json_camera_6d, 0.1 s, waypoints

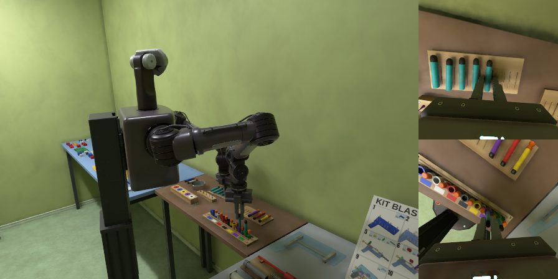R 131 330 1275, 5 97 23, 97 1 -26, 10. L 104 301 1644, 14 94 31, 68 14 -72, 19. Base. Camera 741, -5 -97 -26
{"right": {"position": [0.131, 0.330, 1.275], "rotation": [0.252, -0.234, 0.939, 0.966, 0.011, -0.257], "gripper": 0.010}, "left": {"position": [0.104, 0.301, 1.644], "rotation": [0.722, -0.310, 0.619, 0.678, 0.139, -0.722], "gripper": 0.019}, "base": [0.000, 0.000, 0.000]}

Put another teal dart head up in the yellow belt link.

{"right": {"position": [0.132, 0.338, 1.278], "rotation": [0.252, -0.234, 0.939, 0.967, 0.011, -0.256], "gripper": 0.009}, "left": {"position": [0.103, 0.302, 1.644], "rotation": [0.722, -0.309, 0.619, 0.678, 0.138, -0.722], "gripper": 0.019}, "base": [-0.001, 0.000, 0.000]}
